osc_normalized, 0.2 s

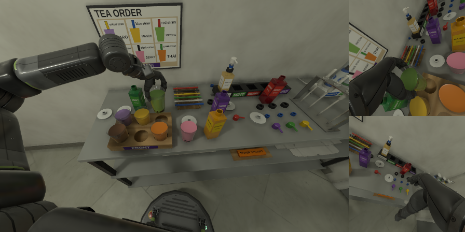R 382 -431 365, 0 0 -100, 100 0 0, 96, tips 15 -12 123, 21 106 124, 4 106 125, -13 107 122, -28 104 102. L 493 166 209, 1 0 -100, -88 47 -1, 69, tips 15 -5 124, 24 -89 125, 6 -90 126, -10 -43 56, -22 -42 51. Base. Head 10 45. Camera 112 13 531, 63 12 -76, 17 -98 -2

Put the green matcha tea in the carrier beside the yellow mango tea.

[0.000, 0.000, 0.000, 0.000, 0.000, 0.000, -1.00, 0.000, 0.000, 0.000, 0.000, 0.000, 0.000, 0.000, 0.000, 0.000, 0.000, 0.000, 0.000, 0.000, 0.000, 0.000, -0.062, -0.047, -0.196, 0.009, -0.003, -0.037, -0.14, 0.000, 0.000, 0.000, 0.000, 0.000, 0.000, 0.000, 0.000, 0.000, 0.000, 0.000, 0.000, 0.000, 0.000, 0.000, 0.000, 0.000, 0.000, 0.000, 0.000]
